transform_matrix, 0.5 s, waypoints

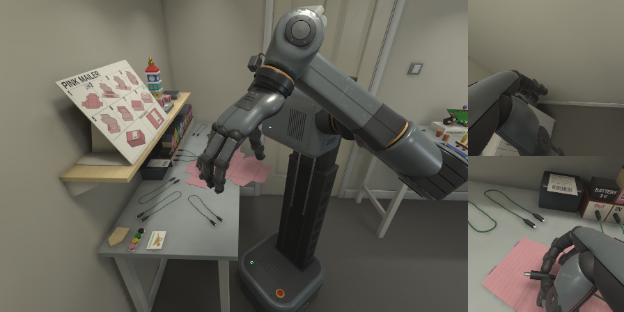R 267 -399 38, 29 36 -89, 61 -79 -12, 0, tips 16 34 108, 25 55 109, 6 45 64, -14 43 57. L 557 240 523, 0 0 -100, -100 0 0, 96, tips 17 13 122, 29 -106 123, 6 -107 125, -18 -107 121. Base. Camera 769 509 743, -53 -68 -51, -79 61 0
right matrix: 0.740 0.605 0.294 0.267 0.502 -0.787 0.358 -0.399 0.448 -0.117 -0.886 0.038; gripper: 0.000; thumb: 0.016 0.034 0.108; index: 0.025 0.055 0.109; middle: 0.006 0.045 0.064; ring: -0.014 0.043 0.057
left matrix: 0.000 -1.000 0.000 0.557 -1.000 0.000 0.001 0.240 -0.001 0.000 -1.000 0.523; gripper: 0.096; thumb: 0.017 0.013 0.122; index: 0.029 -0.106 0.123; middle: 0.006 -0.107 0.125; ring: -0.018 -0.107 0.121
base: 0.000 0.000 0.000

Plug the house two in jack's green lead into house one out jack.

right matrix: 0.880 0.277 0.385 0.246 0.193 -0.951 0.243 -0.473 0.433 -0.140 -0.890 0.039; thumb: 0.018 0.039 0.106; index: 0.024 0.050 0.106; middle: 0.006 0.045 0.063; ring: -0.013 0.043 0.057
left matrix: 0.000 -1.000 0.001 0.557 -1.000 0.000 0.001 0.240 -0.001 -0.001 -1.000 0.523
